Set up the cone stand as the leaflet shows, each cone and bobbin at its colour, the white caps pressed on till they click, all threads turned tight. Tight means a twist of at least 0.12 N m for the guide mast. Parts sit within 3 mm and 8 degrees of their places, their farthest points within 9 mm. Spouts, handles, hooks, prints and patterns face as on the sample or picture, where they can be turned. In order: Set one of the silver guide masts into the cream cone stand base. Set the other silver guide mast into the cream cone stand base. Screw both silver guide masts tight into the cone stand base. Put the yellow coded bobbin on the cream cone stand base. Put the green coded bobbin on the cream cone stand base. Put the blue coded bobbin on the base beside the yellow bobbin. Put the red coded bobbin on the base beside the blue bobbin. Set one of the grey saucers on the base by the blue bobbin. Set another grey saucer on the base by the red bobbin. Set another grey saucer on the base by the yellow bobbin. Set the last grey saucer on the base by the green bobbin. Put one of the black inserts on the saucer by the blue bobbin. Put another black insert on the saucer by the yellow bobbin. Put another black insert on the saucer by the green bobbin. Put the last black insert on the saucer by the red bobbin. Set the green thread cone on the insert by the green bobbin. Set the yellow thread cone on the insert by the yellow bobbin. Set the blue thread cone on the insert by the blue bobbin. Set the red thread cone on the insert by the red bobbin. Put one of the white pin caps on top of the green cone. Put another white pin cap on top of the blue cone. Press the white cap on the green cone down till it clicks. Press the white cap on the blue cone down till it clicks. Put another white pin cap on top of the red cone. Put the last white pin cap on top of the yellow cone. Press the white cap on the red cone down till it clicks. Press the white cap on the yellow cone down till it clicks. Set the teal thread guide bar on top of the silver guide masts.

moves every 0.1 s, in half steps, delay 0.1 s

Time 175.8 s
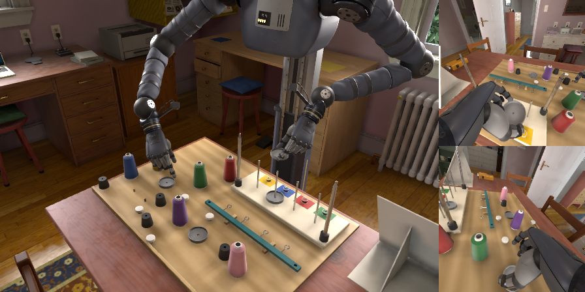C531 R459663486536593503509500400048t515503624i515590625m506544574r490541566l479539559e446585579 L550643476444583508513500599036t515488624i515421625m506455563r490458556l478458551e657582509

R476540510499504502500 L532488401500480500500
R495526503 L529494409498482499500e510494453
L525502424498488499500
R500504500 L515512450500494500500
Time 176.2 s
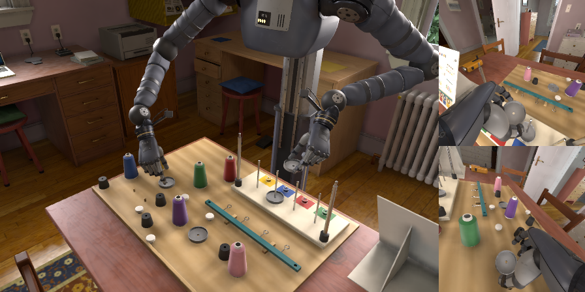C531 R453671488535594501505500400048t515503624i515590625m506544574r490541566l479539559e448588578 L557640455444583499498500600036t515488624i515421625m506455563r490458556l478458551e659581500

L507522477
L501522496
hold
hold
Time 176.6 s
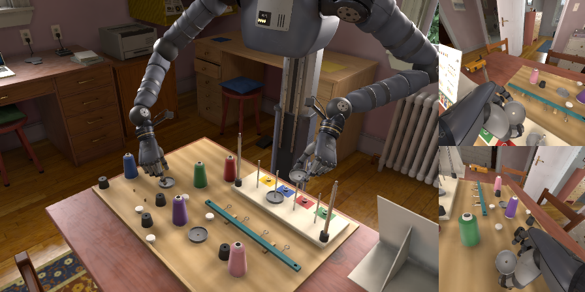C531 R453672488534594501505500400048t515503624i515590625m506544574r490541566l479539559e448588578 L559643448444583498496500600036t515488624i515421625m506455563r490458556l478458551e659581496

hold
R501504498
R501514498 L501506498499500498500
R500526500 L499510498
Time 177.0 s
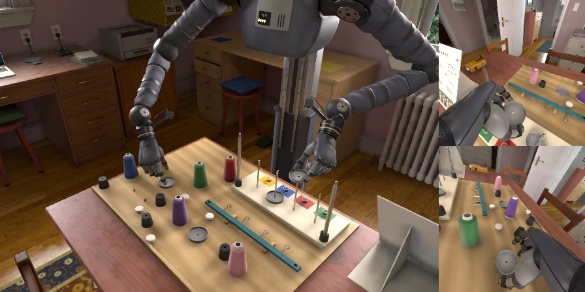C531 R453672488534594501505500400048t515503624i515590625m506544574r490541566l479539559e448588578 L559643448444583498496500600036t515488624i515421625m506455563r490458556l478458551e659581497

R499532502 L497512497
R499530502t500506500i500496500 L496514499499500498500
R500522500i500495500 L498516499
R498512499t500506500 L500520500
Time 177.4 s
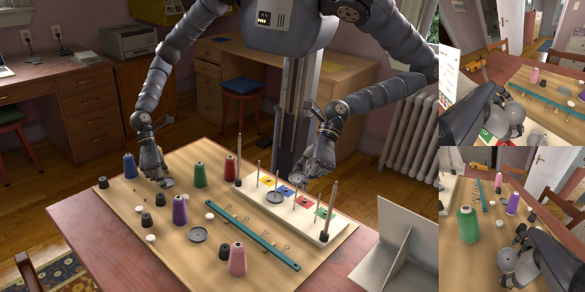C531 R453677488535594501505500400047t515504624i515589625m506544574r490541566l479539559e451591576 L558645448445584497496501600036t515488624i515421625m506455563r490458556l478458551e657583497

R501506498t500505500i500495500 L500532500
Rt500505500i500495500 L500548500e487516509
Rt500504500i500495500 L500566500e480522513
Rt501500500i500499500 L500580500e471528519
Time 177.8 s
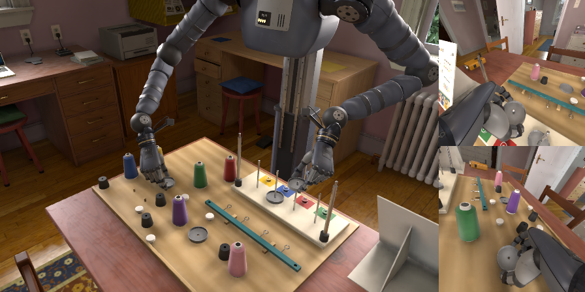C531 R453679488534594501505500400037t515511624i515583625m506544574r490541566l479539559e452592575 L558652448446584497496501600036t515488624i515421625m506455563r490458556l478458551e655586499

Rt501506500i501494500m500500499r500500499l500500499 L500586500e466532523
Rt501512499i501489499m500500497r500500497l501500497 L500580500e466532523
Rt500515499i501486499 L500560500e474522517
Rm500500497r500500497l501501497 L502540501t501488499i501511499e483514509
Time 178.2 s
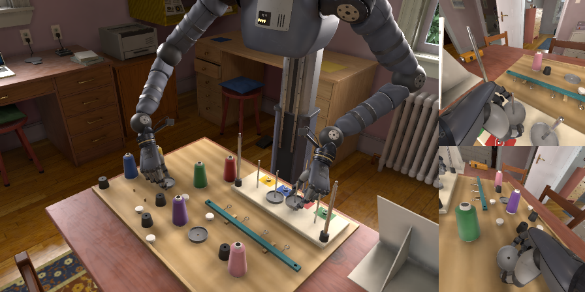C531 R453679488534594501505500400035t515512624i515581626m506544573r490541565l479539558e452592575 L558669448445584497496501600036t515488624i515421625m506455563r490458556l478458551e648592503

Rt500515498i501484498m500500497r500500497l501500497 L502522499t500496500i500504500e493506504
Rm500500497l500500498 L500512500t500501500i500499500e498502501
Rm500500497r500500497l500500498 Lt500502500i500498500
Lt500503500i500497500
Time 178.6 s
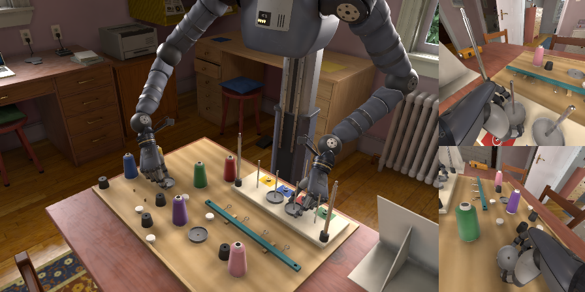C531 R453679488534594501505500400034t515513624i515581625m506544569r491541561l479539555e452592575 L558674448445584497496501600037t516489624i515420626m506455563r490458556l478458551e645595505

Ri502485498m500500497r499500497l500501498 Lt499504500i500496500
Lt499509500i500492500m500501505r500500503l501502504
Rm500500497r500501498l500501498 Lt499509500m500502507r500501503l500501503
Lt498508500m500502507r500502507l501502506
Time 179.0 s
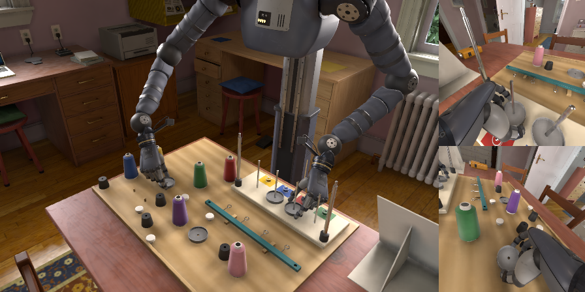C531 R453679488534594501505500400034t515512624i515580625m506544565r490541558l479540552e452592575 L558674448445584497496501600044t516493624i515414626m506456564r490458556l478459551e645595505

R499494502 L500496500m500500506r500500504l500501503
R499480502m500501499r499501499l500501499e482480511 L500482500m500499504r500501503
R500454500500504500500 L500458500t500497500m500499503r500500502l500500502
R500424500500508500500 L500428500501504498500t501496500e542466465
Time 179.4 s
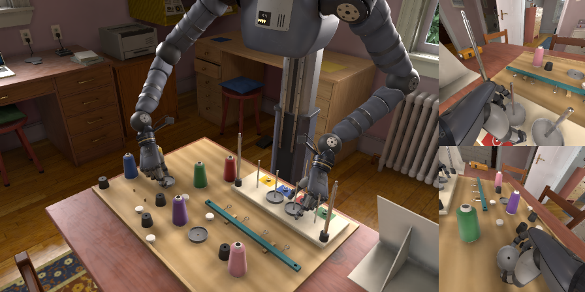C531 R453677488534594501505500400035t515512624i515580625m506544563r490542557l479541551e450591576 L558672448446584497495501600053t514501624i515410626m506457573r490459562l478461556e646594504

R510406501502516501500 L498412499501508496500t501496500r500500502e550458446
R525398506502526501500 L492412498499512496500r500500502l501500502e543458433
R548404506501532498500e492464562 L476426491499514496500e521476429
R569418508499534498500e521498563 L452448486500514494500
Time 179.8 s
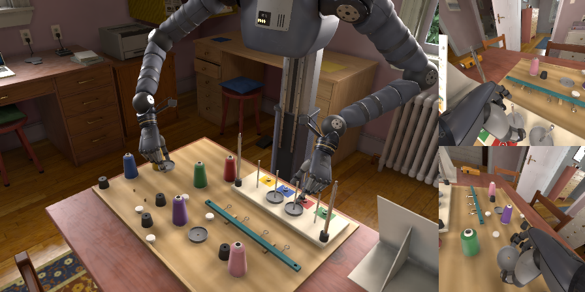C531 R455658489533594498493501400035t515512624i515580625m506545563r490542556l478541551e442579585 L558655448448585499501501600049t515497624i515410626m506456574r490459565l478461559e655586495

R582436512501534498500e538522553 L427470478500516494500
R594452514501536498500 L408490472500518494500
R604470514500538500500 L399506468500518492500
R609484518500538500500 L395516467500518492500
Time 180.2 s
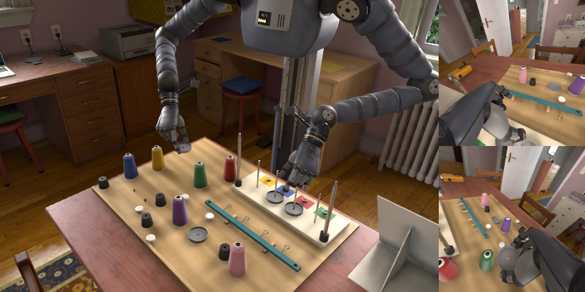C531 R472643491533594490468501405035t515512624i515580625m506545563r490542556l478541551e450583597 L544648444452588505512501599049t515497624i515410626m506456574r490459566l479461560e648591480

R611496519500536500500 L397524469498518493500
R613502521500536500500t502516498r500501499 L398530470498518493500e404536450
R613506521500536500500 L400536472498518493500e404528450
R613508521500536500500 L402542471498518493500
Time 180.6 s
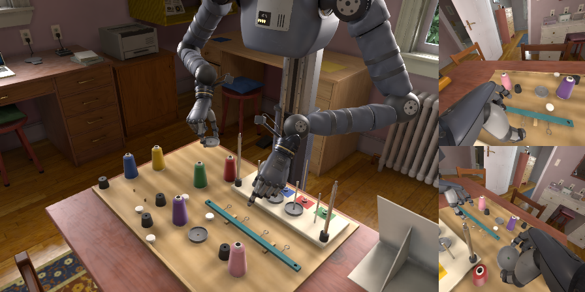C531 R496640495529594481444501417035t515512624i515580625m506545563r490542556l478541551e472598603 L521652437458590511526500597049t515497624i515410626m506456574r490459566l479461560e628602469

R612510515499536502500 L406548472498518493500
R612508509499536502500e652520500 L408552472498518493500
R604504496499534502500e639512483 L410554473496516493500
R585498475500530500500e609514457 L414552474495514494500
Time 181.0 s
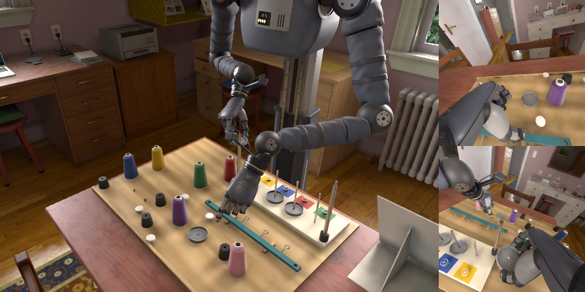C531 R520641499523594474424501435035t515512624i515580625m506545563r490543556l478542550e505605605 L501662431465593515539500592049t515497624i515410626m506456574r490459566l479461560e606606461

R557492450502526501500e587516434 L429546479499510498500
R526488426502526501500e574518414 L450534485501504498500
R506492416500524500500e559514407 L473520492
R498502424500516500500e520516412 L490508497
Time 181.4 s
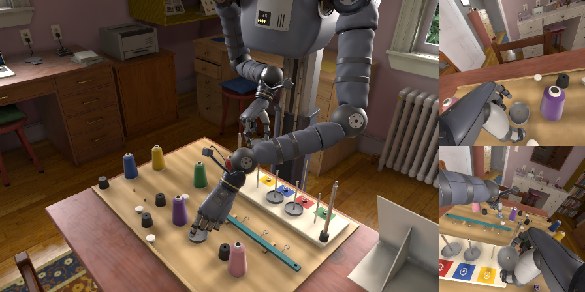C531 R532639489516594470412501453035t515512624i515580625m506545563r490543556l478542550e525608593 L486671426470594516546500589049t515497624i515410626m506456574r490459566l479461560e588605458

R496514444500510500500e481518430
R496524472e468514459
R498524493e479506487
R499514502500500500500
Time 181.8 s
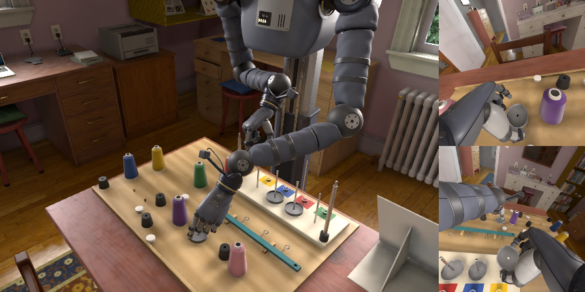C531 R532642477514594469408501462035t516512624i515580625m506545563r490543556l478542550e525612578 L485672426469594516546500589049t515497624i515410626m506456574r490459566l479461560e587605458

hold
hold
hold
R500508500 L498516499
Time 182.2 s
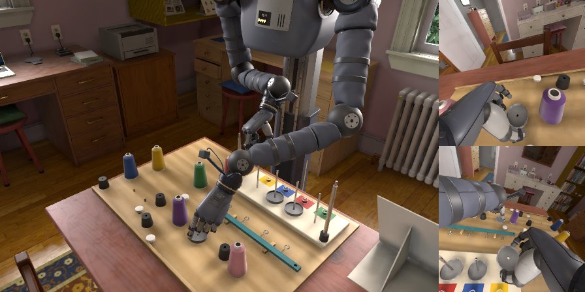C531 R532643477513594469408500462035t516512624i515580625m506545563r490543556l478542550e524612578 L485672426469594516545500589049t515497624i515410626m506456574r490459566l479461560e587605458

R499512502498500499500 L498528499498502499500
R499514502 L500532500
R499514502498500501500 L500528500t500496500i500503500
R500516500 L500520500t500495500i500504500
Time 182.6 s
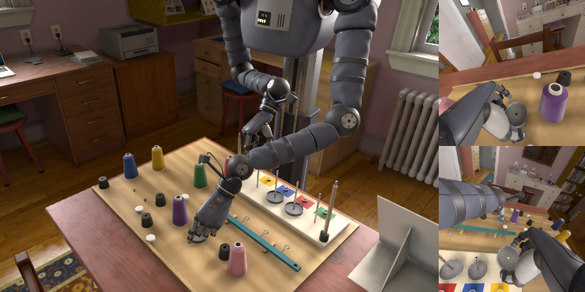C531 R532645477514594468408500462035t516512624i515580625m506545563r490543556l478542550e524612579 L485676426470594515546500589049t515497624i515410626m506456574r490459566l479461560e585606459

R500518500 L500512500t500495500i500504500
R500530500 L500506500t500496500i500504500
R500546500 Lt500496500i500504500
R500568500 Lt500496500i500504500
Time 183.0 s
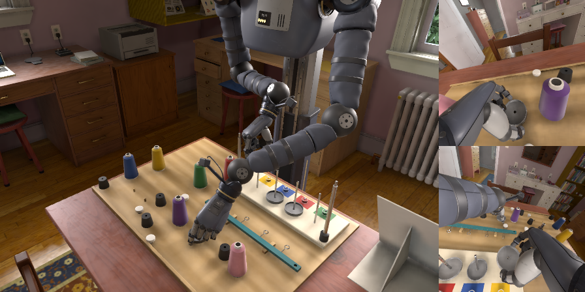C531 R532649477513594467408500462035t516512624i515580625m506545563r490543556l478542550e523612579 L485679426470594515546500589042t515492624i515415626m506456574r490459566l479461560e584606460

R500582500e487504494 Lt500496500i500504500
R500586500e486504490 Lt500496500i500505500
R500580500e491504489 Lt499500500i500500499
R500560500e495502490 Lt499495500i500504500l500500499
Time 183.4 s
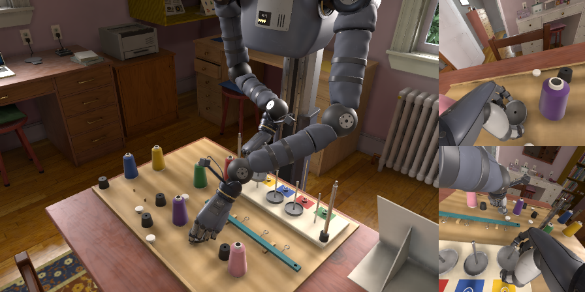C531 R532665477513594467408499462035t516512624i515580625m506545563r490543556l478542550e521613578 L485679426470594515546500589038t516490624i515419626m506456574r490459566l479461560e584606460

R500538500t500512499i501489499 Lt500489499i501510499m500500497r500500497l500500497
R500520500t500504500i500496500 Lt500485499i501515499
R500512500t500499500i500501500 Lm500500497r500500497l501500497
Rt500498500i500502500 Lt500483498i501515498m500500497r500500497l501499498
